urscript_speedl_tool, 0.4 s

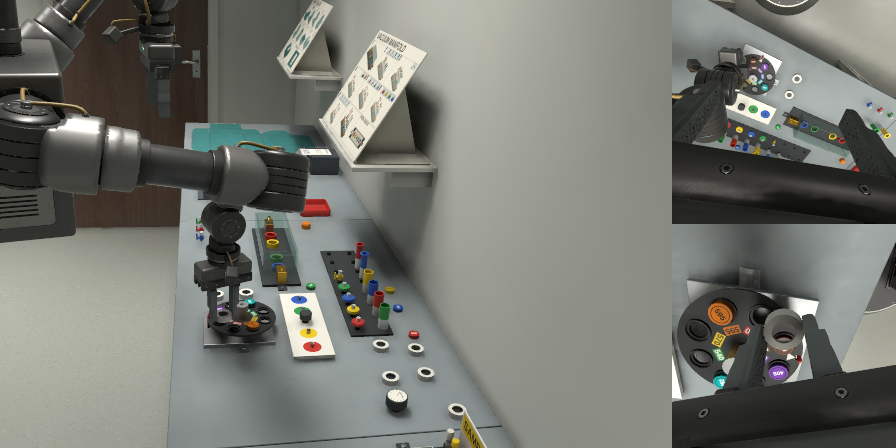R -188 725 1204, 0 100 0, -83 0 -55, 34. L -328 305 1273, 0 100 0, -41 0 91, 110. Base. Camera 808, 3 39 92, 100 -7 0

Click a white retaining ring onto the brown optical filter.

speedl(in_tool([-0.074, -0.020, 0.031, 0.00, 0.00, 0.00]), a=5) # right
rq_move(254) # right
speedl(in_tool([0.000, 0.000, 0.000, 0.00, 0.00, 0.00]), a=5) # left
rq_move(0) # left
set_base([0.000, 0.000, 0.000])
